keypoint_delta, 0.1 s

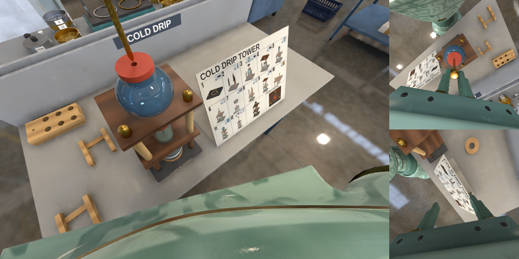R 128 114 392, 0 100 0, -28 0 96, 72. L -93 39 197, 0 100 -1, -97 1 25, 18. Base. Camera 1295, 0 89 46, 100 0 0

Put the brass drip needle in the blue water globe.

R500500500 L500504500518501495482501504 B500500500
